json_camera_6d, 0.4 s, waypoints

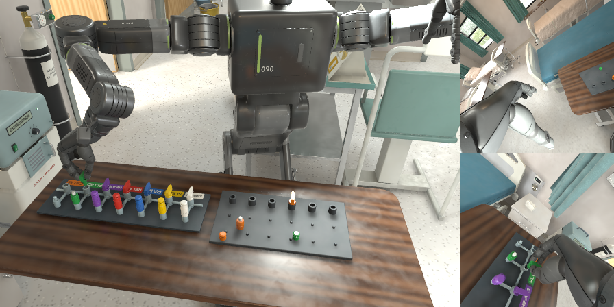R -351 48 863, -1 82 57, -99 -9 12, 3, tips 15 38 124, 24 55 125, 6 56 125, -10 42 56, -22 42 51. L 440 -220 753, 0 82 57, -9 -57 82, 96, tips 15 12 123, 21 -106 124, 4 -106 125, -13 -107 122, -28 -104 102. Base. Camera 1476, 0 -82 -57
{"right": {"position": [-0.351, 0.048, 0.863], "rotation": [-0.150, 0.565, -0.811, -0.989, -0.092, 0.119], "gripper": 0.003, "thumb": [0.015, 0.038, 0.124], "index": [0.024, 0.055, 0.125], "middle": [0.006, 0.056, 0.125], "ring": [-0.010, 0.042, 0.056], "little": [-0.022, 0.042, 0.051]}, "left": {"position": [0.440, -0.220, 0.753], "rotation": [-0.996, 0.052, -0.077, -0.093, -0.572, 0.815], "gripper": 0.096, "thumb": [0.015, 0.012, 0.123], "index": [0.021, -0.106, 0.124], "middle": [0.004, -0.106, 0.125], "ring": [-0.013, -0.107, 0.122], "little": [-0.028, -0.104, 0.102]}, "base": [0.000, 0.000, 0.000]}

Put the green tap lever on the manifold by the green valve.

{"right": {"position": [-0.349, 0.048, 0.863], "rotation": [-0.150, 0.565, -0.811, -0.989, -0.091, 0.119], "gripper": 0.000, "thumb": [0.017, 0.055, 0.117], "index": [0.021, 0.045, 0.121], "middle": [0.006, 0.049, 0.122], "ring": [-0.010, 0.043, 0.056], "little": [-0.022, 0.042, 0.051]}, "left": {"position": [0.439, -0.220, 0.753], "rotation": [-0.996, 0.052, -0.077, -0.093, -0.572, 0.815], "gripper": 0.096, "thumb": [0.015, 0.012, 0.123], "index": [0.021, -0.106, 0.124], "middle": [0.004, -0.106, 0.125], "ring": [-0.013, -0.107, 0.122], "little": [-0.028, -0.104, 0.102]}, "base": [0.000, 0.000, 0.000]}
